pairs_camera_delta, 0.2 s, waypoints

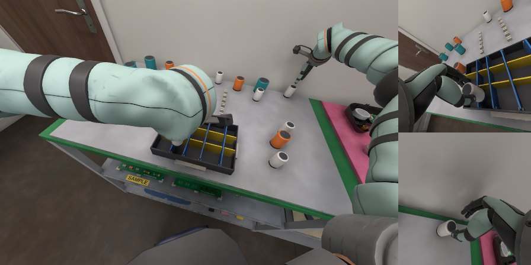R 463 -248 615, -9 60 80, 69 -54 48, 42, tips 13 12 104, 18 66 106, 4 67 105. L -58 -6 356, -8 60 79, 33 77 -55, 27, tips 12 -19 104, 18 -58 105, 4 -59 105. Base. Head -17 38. Camera 413, 8 -60 -80

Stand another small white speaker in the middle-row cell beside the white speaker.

R: position x=+0 y=+0 z=+0 grip=+1 thumb thumb_x=+0 thumb_y=+0 thumb_z=+0 middle middle_x=+0 middle_y=+0 middle_z=+0 | L: position x=+5 y=+2 z=-2 rotation rx=-0.1 ry=+0.3 rz=+0.4 grip=-15 thumb thumb_x=+2 thumb_y=-18 thumb_z=-5 index index_x=-1 index_y=+12 index_z=-4 middle middle_x=+0 middle_y=+6 middle_z=-2
